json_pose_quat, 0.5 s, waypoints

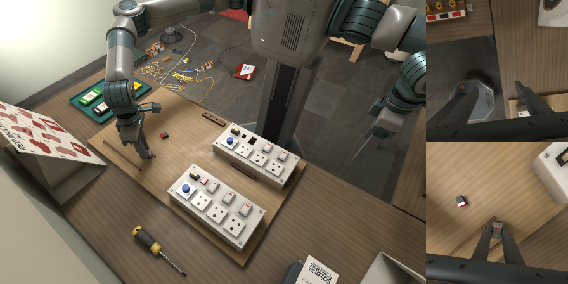R 725 -177 65, 0 0 -100, 76 64 1, 24. L 364 417 167, 0 0 -100, 100 0 0, 90. Base. Camera 950 320 727, -48 -39 -79, -60 80 -3
{"right": {"position": [0.725, -0.177, 0.065], "rotation": [0.001, 0.421, 0.907, 0.002], "gripper": 0.024}, "left": {"position": [0.364, 0.417, 0.167], "rotation": [0.000, -0.706, -0.708, 0.001], "gripper": 0.090}, "base": [0.000, 0.000, 0.000]}

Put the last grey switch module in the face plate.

{"right": {"position": [0.618, -0.065, 0.124], "rotation": [0.000, 0.262, 0.965, 0.000], "gripper": 0.000}, "left": {"position": [0.363, 0.417, 0.167]}}
